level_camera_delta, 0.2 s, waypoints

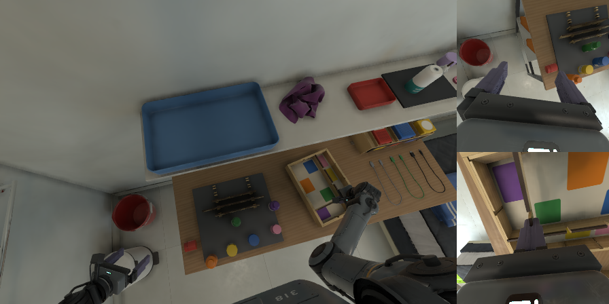R 539 951 117, 0 100 -1, -39 1 92, 4. L -336 756 -104, 20 87 46, 97 -12 -20, 94. Base. Head -17 69. Camera 1037, 0 93 36, 100 0 0

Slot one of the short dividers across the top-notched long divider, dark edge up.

R500512501501500500496 L500500500 E500500
